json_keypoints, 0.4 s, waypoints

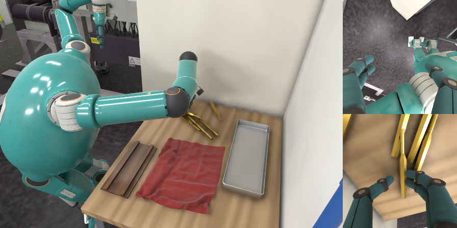R 524 -61 908, 0 0 -100, -81 -58 0, 24, tips 0 -22 145, 12 20 146, -12 19 146. L 197 327 1101, -10 -1 -99, -1 -100 1, 106, tips 0 62 145, 12 -61 146, -12 -61 146. Base. Camera 209 -950 1583, 21 77 -60, 97 -26 1
{"right": {"points": [523.3, -61.1, 1028.0, 541.6, -48.3, 908.1, 505.7, -73.9, 908.0], "thumb": [0.0, -21.5, 145.3], "index": [11.5, 20.2, 146.3], "middle": [-11.5, 19.2, 146.2]}, "left": {"points": [209.0, 328.5, 1220.7, 196.5, 264.2, 1101.9, 197.5, 390.7, 1100.7], "thumb": [0.0, 62.2, 145.3], "index": [11.5, -61.5, 146.1], "middle": [-11.5, -61.3, 146.3]}, "base": [0.0, 0.0, 0.000]}

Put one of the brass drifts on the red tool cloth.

{"right": {"points": [524.9, -60.3, 1021.3, 543.2, -47.5, 901.4, 507.3, -73.1, 901.3], "thumb": [0.0, -21.5, 145.4], "middle": [-11.5, 19.5, 146.3]}, "left": {"points": [209.1, 328.5, 1220.4, 196.6, 264.0, 1101.6, 197.6, 390.9, 1100.4], "thumb": [0.0, 62.9, 145.1], "index": [11.5, -60.9, 146.5], "middle": [-11.5, -61.3, 146.2]}}
